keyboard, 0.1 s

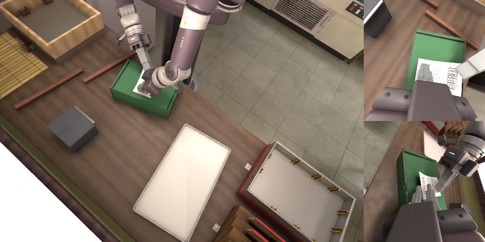R -46 677 540, 41 56 -72, -25 -70 -67, 14. L -64 697 452, -54 82 20, 35 0 94, 0. Base. Camera 795, 12 90 42, 99 -13 0

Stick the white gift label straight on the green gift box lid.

R> a14 r5 w7 L> r5 w1
